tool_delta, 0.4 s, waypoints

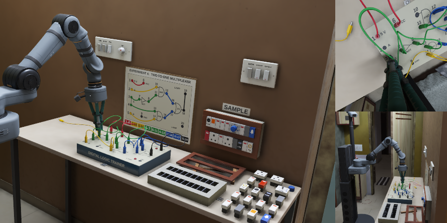R -282 584 1629, 12 99 -3, 94 -13 -32, 5. Base. Camera 682, 2 28 96, 100 -7 0

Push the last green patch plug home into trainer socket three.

R500497524500500500495 B500500500
